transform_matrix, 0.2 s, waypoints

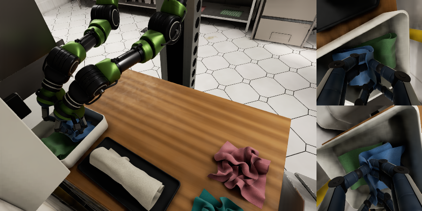R 768 -74 69, 15 -5 -99, -94 31 -16, 0, tips 0 -7 142, 12 8 144, -12 7 144. L 788 8 68, 19 -25 -95, 82 -49 29, 0, tips 0 7 142, 12 -10 145, -12 -7 144. Base. Camera 960 510 600, -57 -39 -72, -49 87 -7
right matrix: -0.312 -0.938 0.151 0.768 -0.950 0.308 -0.052 -0.074 0.002 -0.159 -0.987 0.069; gripper: 0.000; thumb: 0.000 -0.007 0.142; index: 0.012 0.008 0.144; middle: -0.012 0.007 0.144
left matrix: 0.535 0.824 0.187 0.788 0.836 -0.486 -0.253 0.008 -0.117 0.292 -0.949 0.068; gripper: 0.000; thumb: 0.000 0.007 0.142; index: 0.012 -0.010 0.145; middle: -0.012 -0.007 0.144
base: 0.000 0.000 0.000

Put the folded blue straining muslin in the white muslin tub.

right matrix: -0.317 -0.936 0.151 0.772 -0.948 0.311 -0.062 -0.079 0.012 -0.163 -0.987 0.065; thumb: 0.000 0.011 0.132; index: 0.012 -0.006 0.138; middle: -0.012 -0.007 0.137
left matrix: 0.534 0.824 0.191 0.794 0.837 -0.484 -0.254 0.011 -0.116 0.296 -0.948 0.066; thumb: 0.000 -0.011 0.132; index: 0.012 0.006 0.138; middle: -0.012 0.008 0.136
